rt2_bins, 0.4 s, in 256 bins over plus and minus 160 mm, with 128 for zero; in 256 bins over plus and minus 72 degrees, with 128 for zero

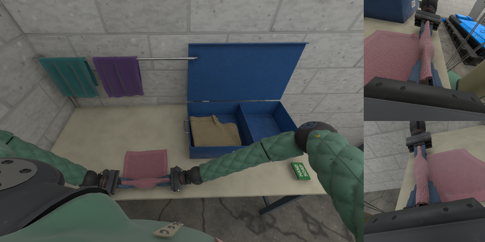R 367 244 22, -35 86 -36, 91 40 7, 21. L 307 380 21, 35 -86 -37, -94 -35 -7, 19. Base. Head 20 49. Camera 134 34 859, 61 22 -76, 34 -94 0

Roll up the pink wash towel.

0 136 132 153 150 114 132 215 137 131 152 122 102 123 217 128 128 128 128 128
